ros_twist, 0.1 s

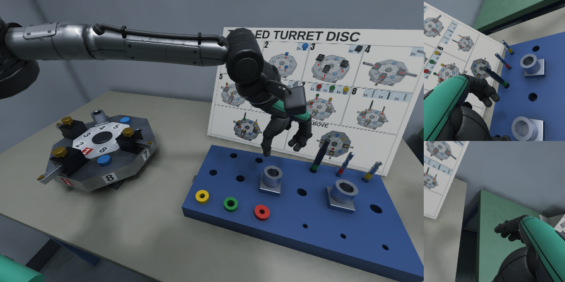R 373 -401 306, 0 1 -100, 90 -43 0, 96, tips 15 -12 123, 21 106 124, 4 106 125, -13 107 122, -28 104 102. L 470 -23 118, -1 2 -100, -58 82 2, 54, tips 15 -13 124, 24 -81 125, 6 -81 125, -10 -40 66, -22 -39 60. Base. Head 17 32. Camera 152 26 387, 72 25 -64, 29 -96 -4

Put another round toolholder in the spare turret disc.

right_twist: {linear: {x: 0.000, y: 0.000, z: 0.000}, angular: {x: 0.00, y: 0.00, z: 0.00}}
right_gripper: {position: 0.096}
right_thumb: {thumb_x: 0.000, thumb_y: 0.000, thumb_z: 0.000}
right_index: {index_x: 0.000, index_y: 0.000, index_z: 0.000}
right_middle: {middle_x: 0.000, middle_y: 0.000, middle_z: 0.000}
right_ring: {ring_x: 0.000, ring_y: 0.000, ring_z: 0.000}
right_little: {little_x: 0.000, little_y: 0.000, little_z: 0.000}
left_twist: {linear: {x: -0.028, y: -0.283, z: 0.001}, angular: {x: -0.02, y: 0.01, z: -0.13}}
left_gripper: {position: 0.054}
left_thumb: {thumb_x: 0.000, thumb_y: 0.000, thumb_z: 0.000}
left_index: {index_x: 0.000, index_y: 0.000, index_z: 0.000}
left_middle: {middle_x: 0.000, middle_y: 0.000, middle_z: 0.000}
left_ring: {ring_x: 0.000, ring_y: 0.000, ring_z: 0.000}
left_little: {little_x: 0.000, little_y: 0.000, little_z: 0.000}
cmd_vel: {linear: {x: 0.000, y: 0.000}, angular: {z: 0.00}}
head: {pan: 0.00, tilt: 0.00}
